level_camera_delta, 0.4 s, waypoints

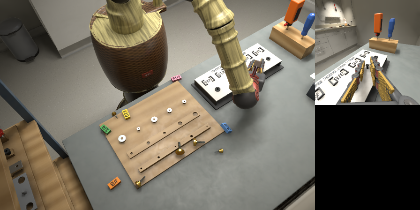R 348 819 767, 40 32 86, 91 0 -42, 18. Base. Camera 891, -8 81 58, 100 9 0

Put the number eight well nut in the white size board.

R500492501500500500501 B500500500
